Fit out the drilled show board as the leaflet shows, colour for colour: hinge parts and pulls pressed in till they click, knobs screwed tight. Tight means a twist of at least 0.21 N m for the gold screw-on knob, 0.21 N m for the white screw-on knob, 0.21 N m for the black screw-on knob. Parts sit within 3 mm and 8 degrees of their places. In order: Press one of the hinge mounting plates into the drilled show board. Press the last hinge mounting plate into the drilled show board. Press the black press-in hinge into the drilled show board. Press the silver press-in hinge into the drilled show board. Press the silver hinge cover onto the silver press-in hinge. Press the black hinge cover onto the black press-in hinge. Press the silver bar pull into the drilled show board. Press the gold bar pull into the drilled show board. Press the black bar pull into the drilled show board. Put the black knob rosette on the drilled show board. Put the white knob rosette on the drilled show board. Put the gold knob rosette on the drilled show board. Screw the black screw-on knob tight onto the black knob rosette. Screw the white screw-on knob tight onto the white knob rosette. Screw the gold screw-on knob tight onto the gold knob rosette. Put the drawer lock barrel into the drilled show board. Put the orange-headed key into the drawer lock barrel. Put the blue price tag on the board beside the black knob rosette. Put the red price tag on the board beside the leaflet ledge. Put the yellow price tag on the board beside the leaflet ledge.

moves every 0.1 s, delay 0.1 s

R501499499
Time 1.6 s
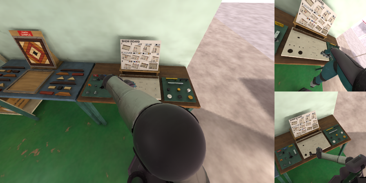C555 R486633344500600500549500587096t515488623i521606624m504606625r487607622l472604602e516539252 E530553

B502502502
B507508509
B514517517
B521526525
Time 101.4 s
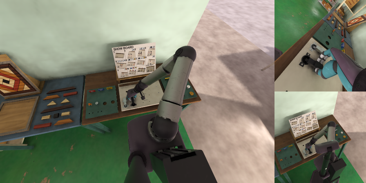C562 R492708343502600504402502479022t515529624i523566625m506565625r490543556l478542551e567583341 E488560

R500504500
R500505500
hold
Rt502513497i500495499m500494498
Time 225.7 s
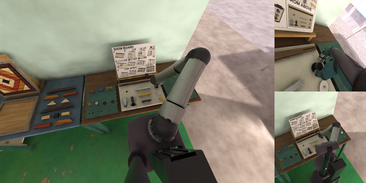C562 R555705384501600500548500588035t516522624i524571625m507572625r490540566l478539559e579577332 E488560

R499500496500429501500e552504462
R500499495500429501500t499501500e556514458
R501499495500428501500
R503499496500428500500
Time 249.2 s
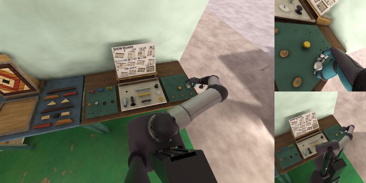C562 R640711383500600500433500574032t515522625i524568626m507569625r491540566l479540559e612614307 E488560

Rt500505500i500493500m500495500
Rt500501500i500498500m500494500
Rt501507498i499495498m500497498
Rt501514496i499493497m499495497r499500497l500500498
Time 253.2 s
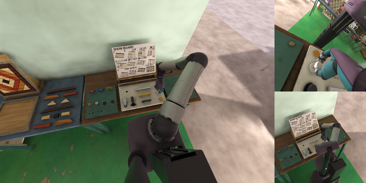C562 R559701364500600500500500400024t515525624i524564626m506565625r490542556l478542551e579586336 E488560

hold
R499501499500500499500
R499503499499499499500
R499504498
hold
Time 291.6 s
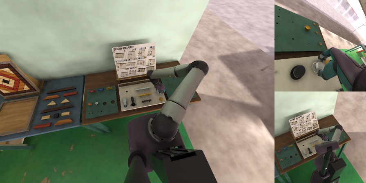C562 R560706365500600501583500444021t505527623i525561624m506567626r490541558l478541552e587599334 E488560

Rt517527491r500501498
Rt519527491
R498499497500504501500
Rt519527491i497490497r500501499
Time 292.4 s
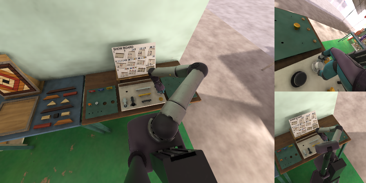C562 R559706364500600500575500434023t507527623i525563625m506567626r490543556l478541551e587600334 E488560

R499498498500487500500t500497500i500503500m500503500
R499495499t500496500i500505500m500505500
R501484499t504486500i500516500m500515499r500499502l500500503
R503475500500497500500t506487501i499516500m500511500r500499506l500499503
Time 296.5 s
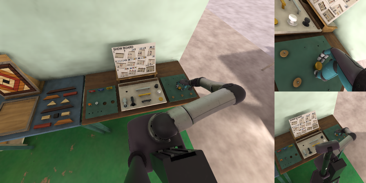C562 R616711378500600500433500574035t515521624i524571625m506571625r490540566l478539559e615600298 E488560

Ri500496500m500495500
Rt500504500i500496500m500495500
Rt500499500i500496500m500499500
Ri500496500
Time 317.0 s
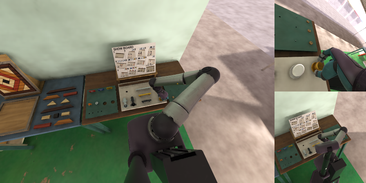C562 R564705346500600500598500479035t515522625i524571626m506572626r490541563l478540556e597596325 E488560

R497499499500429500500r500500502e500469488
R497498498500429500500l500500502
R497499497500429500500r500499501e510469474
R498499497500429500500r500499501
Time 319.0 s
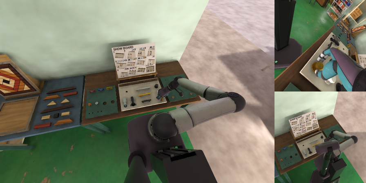C562 R563706345500600501417501445033t513523624i523571626m506572626r490540566l479539560e616608298 E488560

R500498502499430500500t502499500e472498554
R500498502499437499500
R499498501499447499500
R499498500499464499500
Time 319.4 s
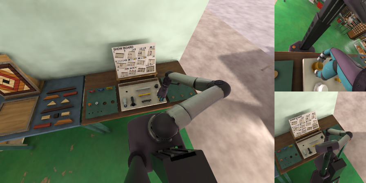C562 R563706345500600501476501403034t515522624i523571626m506572626r490540566l479539560e608606314 E488560

hold
hold
hold
hold
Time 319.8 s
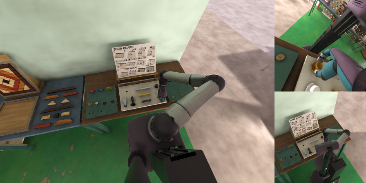C562 R563705345500600500500500400034t515522624i523571626m506572626r490540566l479539560e606605317 E488560

R499499500500500500500
Rt500505500i500494500m500495500
hold
Rt500505500i500494500m500494500
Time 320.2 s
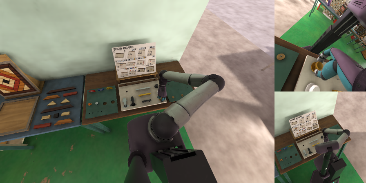C562 R563705346500600500500500400028t515524625i524567626m506568626r490540566l479539560e605605317 E488560

Rt500499500i500493500m500494500
Rt500504499i500497499m500498499
R500500499t500509498i499496498m500497498r500500498l500501498
R500500500500501500500t501515497i499496498m500496498r500500497l501500497
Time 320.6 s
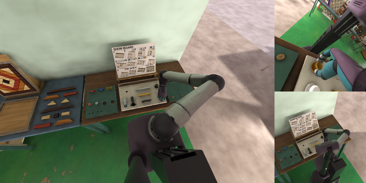C562 R563705346500600500500500400027t515524624i524565626m507567626r490540566l479539559e605605317 E488560

R500500499500512500500t501513497i499495498m500495498e507505491
R499499498500526500500i499494498m499494498r500500497l501500497
R499500497500543500500r500500497
R499500497500556500500l500500498e524508462
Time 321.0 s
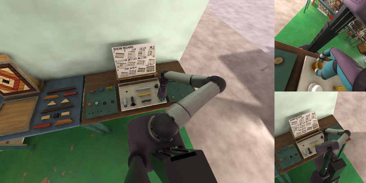C562 R563705345500600500477500403025t515526624i524565625m506567625r490540562l479539556e608606313 E488560

R498500498500565500500r500500497l500500498
R498499498500569501500e528505443
R498499499500571501500i500495499r500500497l500501498
R498499499500572501500e523499435
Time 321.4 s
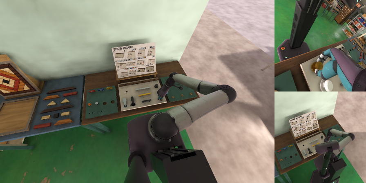C562 R563705345501600500418500443025t515525624i524565625m506566625r491540559l479539553e616607297 E488560

R498499500500572500500
R498499500501572500500i499495499r499501499l500501499
R498499500501572500500
R498499500501571501500
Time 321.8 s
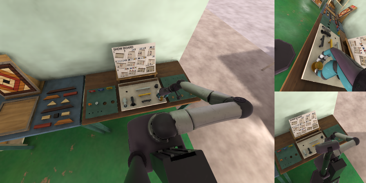C562 R562706346501600499402501518025t515525624i524565625m506566625r490540557l479541552e621603280 E488560

R498500500501570501500m500495498r500501499l500501499
R497500500501568501500
R497499501501567501500e455429570
R499498502502569500500r500502499
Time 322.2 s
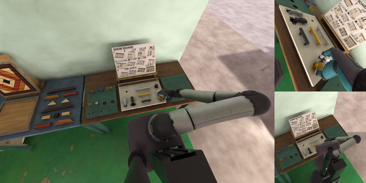C562 R561706346499600499442501581025t513524624i523562625m506566625r490541557l478542551e614582288 E488560

R501498502501570499500e450469578
R504499502500571497500t505514497i499500500
R505499501499571497500e464505560
R504500499499571497500t504515497m500497499e469516554
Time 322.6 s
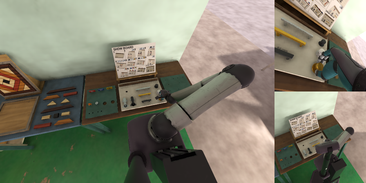C562 R562706347497600500516500599025t515523624i523562625m506565624r490543556l478542551e601576310 E488560

R503500498499571497500e474522547
R502500497498571497500i501499500
R502500498498571498500t501514497e483526533
R501500497498571499500t500514497
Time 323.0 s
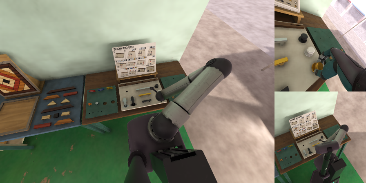C562 R563705347499600501581500558025t517524625i524563625m506565625r490543556l478542551e594583323 E488560

R500500497499571500500e496528517
R500500497499572500500t499514497
R500500497499572500500i499498499e504528506
R499500497498572501500
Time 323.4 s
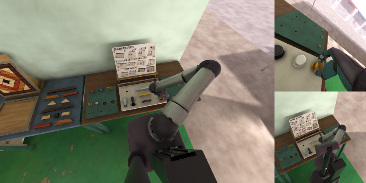C562 R564706346500600502599500483025t516524625i524562625m506565625r490543556l478542551e593591327 E488560

R499500497499571501500e513526495
R498500497499571501500
R498500497499572501500t499513497e521523484
R498500497500572501500
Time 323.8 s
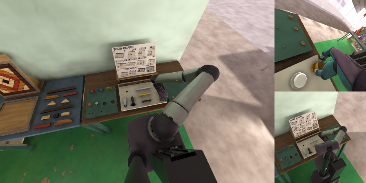C562 R564705345501600501558500418025t516525625i523563625m506566625r490543556l478542551e598598324 E488560

R497500498500572502500
R497499498500571502500e530517466
R497499499500566502500
R497499500500557501500
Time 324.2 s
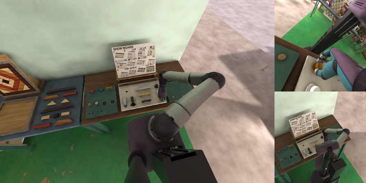C562 R564705345501600500484500401025t515525625i523563625m506566625r490543556l478542551e606603315 E488560

R497500500500540501500
R497500500501523501500
Rt501514497i500498500
hold
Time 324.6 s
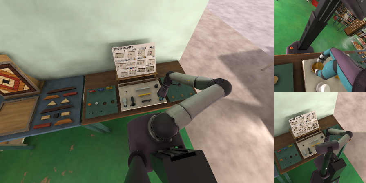C562 R563705345501600499451500413025t514525624i523563625m506566625r490543556l478542551e610605309 E488560

hold
hold
R498499501501487500500t501508498i500498499m500497499
R498499501501472500500t500502500i500499500m500499500
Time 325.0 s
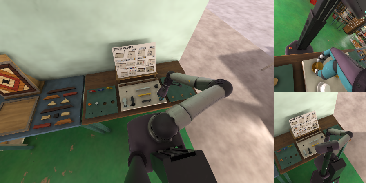C562 R563705345500600499452500412025t515525625i524563625m506566625r490543556l478542551e610605309 E488560

R498500501501454500500t500498500i500502500m500502500
R498500501500442500500t499496500i500504500m500504500e476494533
R498500502500433500500t499496500i500505500m500505500
R498499502500430500500m500502500
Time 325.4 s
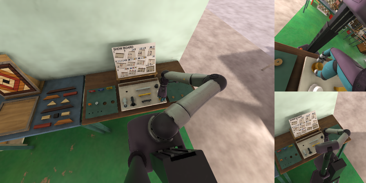C562 R564706345500600500506500400032t515521625i524566625m506570625r490543556l478542551e604603319 E488560

R499499502500428500500
R499499502500428500500t500501500i500503500m501500500r500499504l501498502e476481521
R498499502500428500500m500501500l501497503
R498499502500428500500t500502499r500498507l500498506e483479510
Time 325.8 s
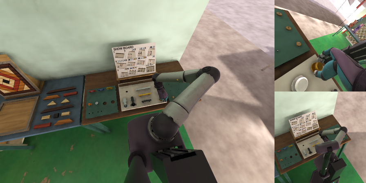C562 R564706346500600500575500434035t515521625i524570625m506571625r490542559l479540553e596597326 E488560

R497499502500428500500i500501500l500500504
R497500501500428500500t500501500r500499505l500500503e490476501
R497499500500428500500r500500502l500500502
R497499499500428500500e500474489
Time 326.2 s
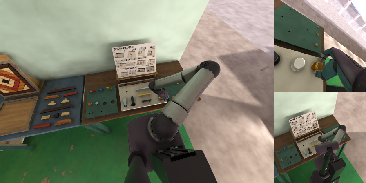C562 R564706347500600500600500508035t515521625i524571625m506571625r490541565l478539557e593589326 E488560

R496499498500428500500
R496499497500428500500l501500501e510474476
R496499497500428500500t499502499e516475468
R497499497500428500500e520476461
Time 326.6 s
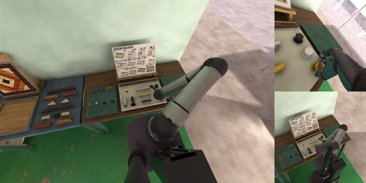C562 R563706347500600500565500576035t516521625i524571625m506571625r490541565l479539559e595580320 E488560

R497499497500428500500t499502499
R498499496500428500500
R500500495500428500500t498503500e536496438
R501500493500428500500
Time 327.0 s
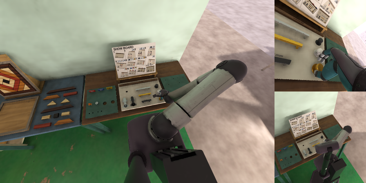C562 R561705347499600500491500600035t516521624i524571625m506571625r490541565l479539559e602574307 E488560

R505501493500432499500
R509501494500436498500e554563410
R512501497501437498500e544578424
R511499500501435499500t497502499
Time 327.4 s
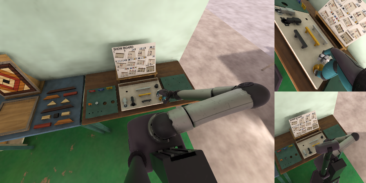C562 R560706345500600499426501568034t516522625i524571625m506571625r490541565l479539559e618589282 E488560

R507498501501431501500
R503497501500429501500
R502498500500429502500t499501500
R501498500499429501500e489522553
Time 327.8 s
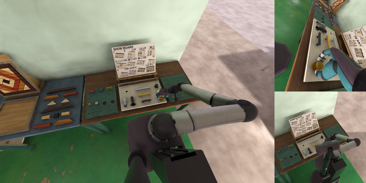C562 R562706345501600501400501498033t514524624i524571625m506571625r490541565l479539559e621606283 E488560

R500498500499428501500
R500498501499428501500t501499500
R500498501499428500500e474503562
R500498501498429500500t502499500
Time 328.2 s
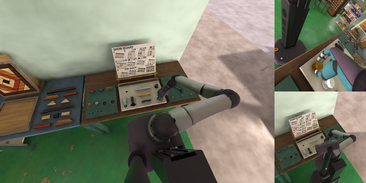C562 R563706345500600501432501427033t514523624i524571625m506571625r490541565l479539559e615609301 E488560

R500498501498434500500
R500499501498443499500r500500501e476494539
R500499500499458499500
hold
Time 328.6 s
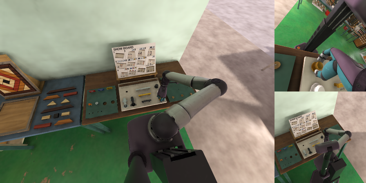C562 R563706345500600500490500400034t515522624i524571625m506571625r490541565l479539559e608607314 E488560

R500498499500489500500l500500501
hold
hold
hold
